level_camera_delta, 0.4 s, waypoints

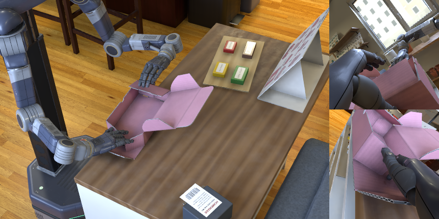R -249 1322 1214, 30 92 27, 72 -40 56, 0, tips 60 101 75, 22 132 108, 8 95 126, -30 127 113, -41 122 85. L -120 1214 1462, -32 69 -65, 30 72 62, 96, tips 16 13 123, 21 -102 125, 4 -104 125, -13 -104 122, -28 -103 103. Base. Camera 1320, -3 68 74, 100 4 0

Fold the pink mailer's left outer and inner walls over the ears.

R498511505498498504500t497502499i501498502m501488501r497499500l506502499 L500506503500501500480t499494502i500518500m500521500r500521500l500515506 B500500500
